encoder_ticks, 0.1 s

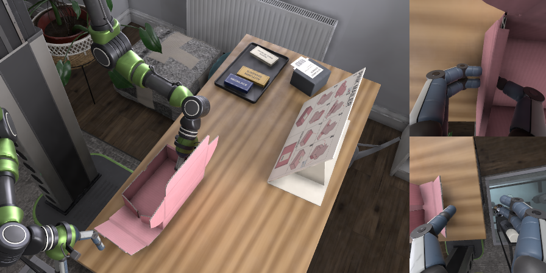R joints 35 -8 104 51 -100 56, 444 -324 900, 41 7 -91, -4 -99 -10, 79, tips 0 -49 146, 12 47 147, -12 48 147. L joints -3 1 84 41 -81 83, 487 129 817, 11 -1 -99, -5 -100 0, 5, tips 0 20 130, 12 -1 126, -12 -1 127. Torso joints 732. Base. Camera 850 -451 1900, -28 53 -80, 86 51 3
2449,1954,3227,2628,908,2690,79,0,-49,146,12,47,147,-12,48,147,2015,2064,3002,2511,1123,2990,5,0,20,130,12,-1,126,-12,-1,127,732,0,0,2048

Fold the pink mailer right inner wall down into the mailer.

2446,1959,3218,2626,910,2688,80,0,-49,146,12,47,147,-12,48,146,2015,2066,2996,2509,1123,2990,0,0,5,122,12,6,124,-12,11,115,732,0,0,2048
